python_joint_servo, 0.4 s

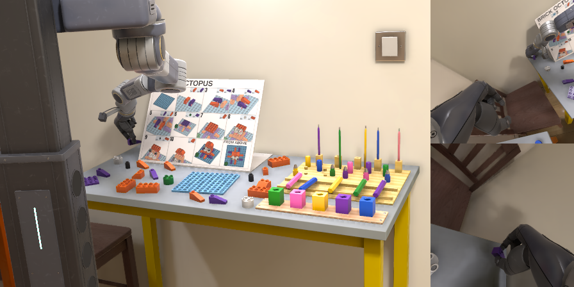R joints -2 68 -88 36 48 -37 5, 696 11 48, 25 -27 -93, 73 68 0, 3, tips 15 34 124, 16 60 125, 7 45 63, -10 42 56, -22 42 51. L joints 91 86 -68 120 86 -76 19, 403 320 312, 0 -1 -100, -99 17 0, 14, tips 15 -26 124, 15 -68 126, 6 -44 74, -10 -40 66, -21 -39 60. Torso joints 602. Base. Camera -1321 -552 600, 95 12 -27, 11 -99 -7
right.servo_j([-0.031, 1.180, -1.527, 0.634, 0.838, -0.639, 0.093])
right.gripper.move(0.003)
right.move_thumb(0.015, 0.034, 0.124)
right.move_index(0.016, 0.060, 0.125)
right.move_middle(0.007, 0.045, 0.063)
right.move_ring(-0.010, 0.042, 0.056)
right.move_little(-0.022, 0.042, 0.051)
left.servo_j([1.588, 1.499, -1.181, 2.091, 1.497, -1.329, 0.335])
left.gripper.move(0.014)
left.move_thumb(0.015, -0.026, 0.124)
left.move_index(0.015, -0.068, 0.126)
left.move_middle(0.006, -0.044, 0.074)
left.move_ring(-0.010, -0.040, 0.066)
left.move_little(-0.021, -0.039, 0.060)
torso.move(0.602)
base.move(0.000, 0.000, 0.000)

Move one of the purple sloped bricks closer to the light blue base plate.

right.servo_j([0.122, 1.210, -1.586, 0.981, 0.702, -0.811, 0.313])
right.gripper.move(0.000)
right.move_thumb(0.016, 0.045, 0.121)
right.move_index(0.017, 0.050, 0.121)
left.servo_j([1.589, 1.498, -1.183, 2.093, 1.495, -1.328, 0.335])
left.gripper.move(0.015)
left.move_index(0.015, -0.067, 0.126)
left.move_ring(-0.010, -0.041, 0.065)
